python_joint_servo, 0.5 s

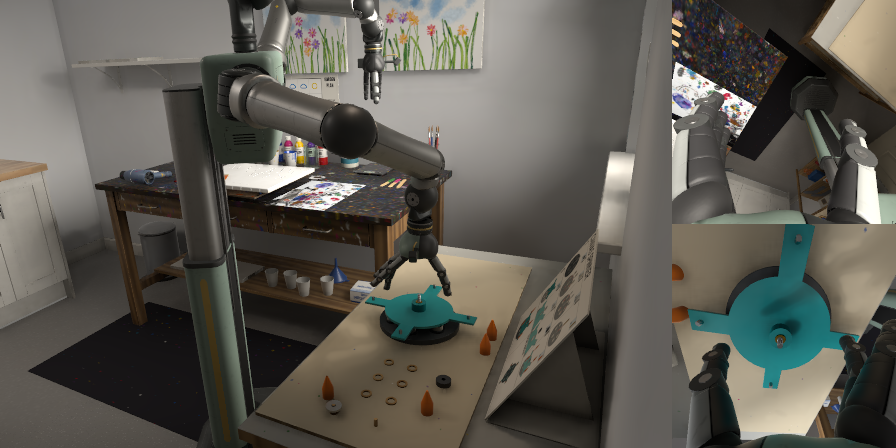R joints 80 54 -107 103 -69 -9 -27, 457 -312 920, -4 1 -100, -97 25 4, 126, tips 0 -75 145, 23 103 129, 0 73 147, -23 103 129. L joints -8 134 17 114 -74 42 -140, 426 388 1310, 0 0 -100, 0 -100 0, 126, tips 0 76 145, 23 -74 147, 0 -74 147, -23 -74 147. Torso joints 878. Base. Camera 267 -1434 1491, 0 94 -33, 100 -2 -5
right.servo_j([1.398, 0.935, -1.859, 1.798, -1.202, -0.165, -0.474])
right.gripper.move(0.126)
right.move_thumb(0.000, -0.075, 0.145)
right.move_index(0.023, 0.103, 0.129)
right.move_middle(0.000, 0.073, 0.147)
right.move_ring(-0.023, 0.103, 0.129)
left.servo_j([-0.137, 2.338, 0.301, 1.987, -1.288, 0.729, -2.440])
left.gripper.move(0.126)
left.move_thumb(0.000, 0.076, 0.145)
left.move_index(0.023, -0.074, 0.147)
left.move_middle(0.000, -0.074, 0.147)
left.move_ring(-0.023, -0.074, 0.147)
torso.move(0.878)
base.move(0.000, 0.000, 0.000)

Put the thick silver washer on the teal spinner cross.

right.servo_j([1.431, 1.257, -1.914, 1.943, -1.173, -0.184, -0.663])
right.gripper.move(0.097)
right.move_thumb(0.000, -0.058, 0.145)
right.move_index(0.023, 0.102, 0.129)
right.move_middle(0.000, 0.054, 0.147)
left.servo_j([-0.138, 2.339, 0.300, 1.984, -1.288, 0.730, -2.443])
